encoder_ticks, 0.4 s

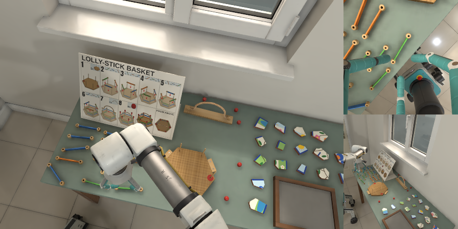R joints 60 48 -80 108 -113 84 41, 418 -151 138, 0 0 -100, -95 -31 0, 44, tips 0 -28 200, 25 14 200, -25 14 200. Torso joints 457. Base. Camera 287 -320 972, 46 12 -88, 36 -93 6
2730,2597,1140,3275,761,3006,2515,44,0,-28,200,25,14,200,-25,14,200,457,0,0,2048

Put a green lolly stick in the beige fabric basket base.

2677,2576,1117,3216,711,2942,2497,25,0,-17,200,16,9,200,-16,9,200,457,0,0,2048
